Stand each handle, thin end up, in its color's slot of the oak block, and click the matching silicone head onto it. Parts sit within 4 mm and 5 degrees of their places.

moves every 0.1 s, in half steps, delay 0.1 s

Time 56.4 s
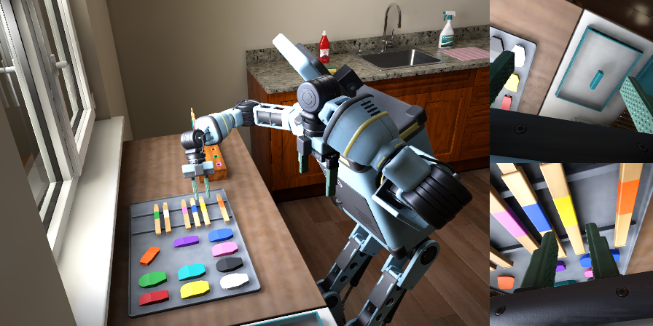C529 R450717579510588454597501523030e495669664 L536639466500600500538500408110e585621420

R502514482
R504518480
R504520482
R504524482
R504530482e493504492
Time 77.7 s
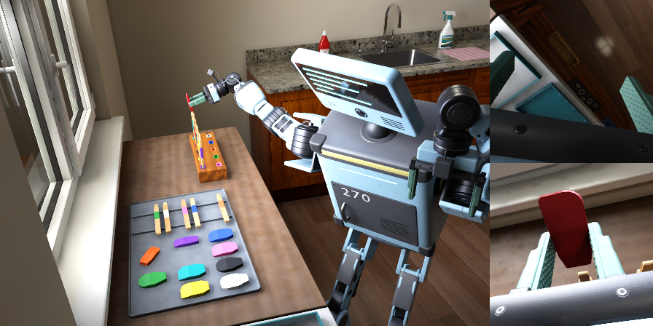C529 R429668698407529479478500598035e524675650 L597639437501600500579500439110e662621422

R502500500499500506500
R508502502496502518500
R514506503494502527500
R513508505494502527500
R507508504495500522500
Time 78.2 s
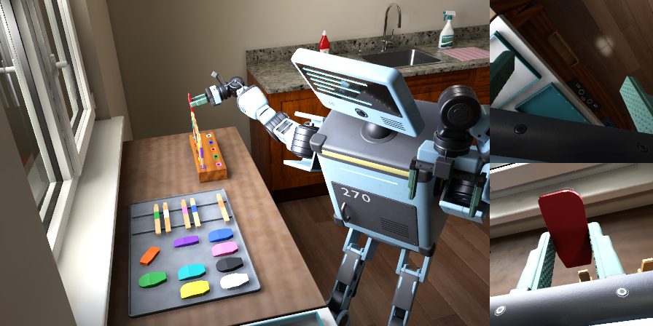C529 R431668698404518480480500598035e526682649 L597639437500600500579500439110e662621422

R504512501
R500518498
R500522500
R500522500
hold
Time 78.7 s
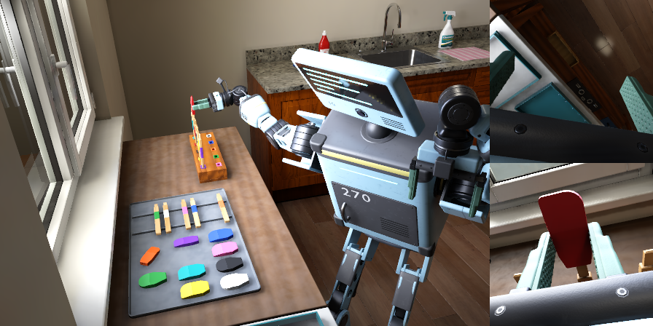C529 R432672699402508480480500598035e525688647 L597639437500600500579500439110e662621422

R500504500
hold
hold
R500512500
R500522500
R502528500
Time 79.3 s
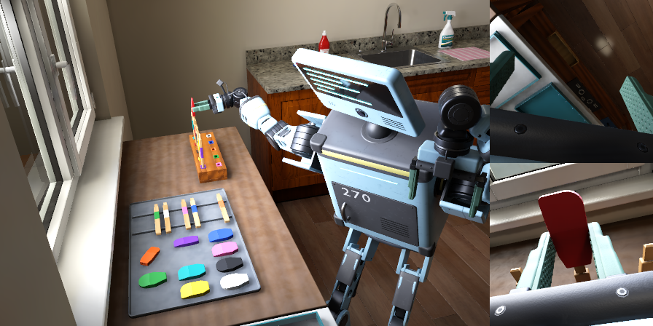C529 R432674698402508480480500598035e525689646 L597639437500600500579500439110e662621422

R502524500
R502526502
R499526504
hold
hold
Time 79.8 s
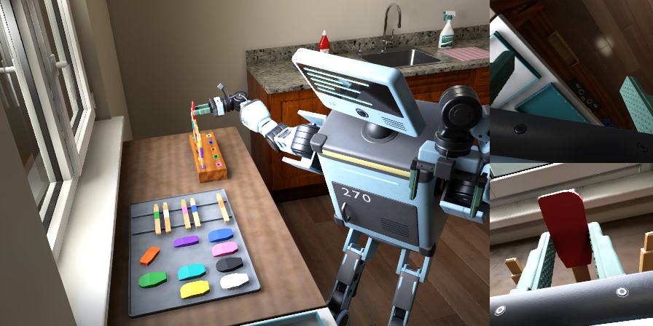C529 R432677698402507480480499598035e525691645 L597639437500600500579500439110e662621422

R500506502
R500498502
R500490502
R500482500
hold
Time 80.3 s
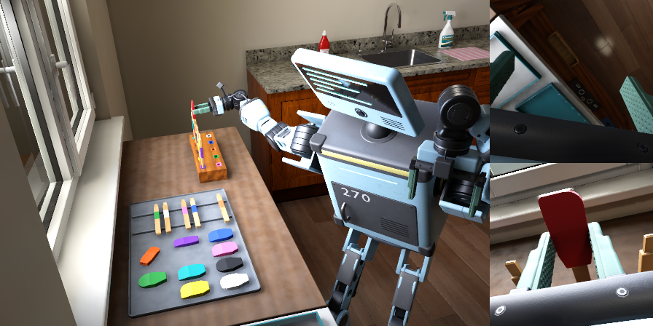C529 R432676699402509480480500598035e526690646 L597639437501600500579500439110e662621422

hold
R500498500
hold
hold
hold
R502500500
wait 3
R502510500
R502518500
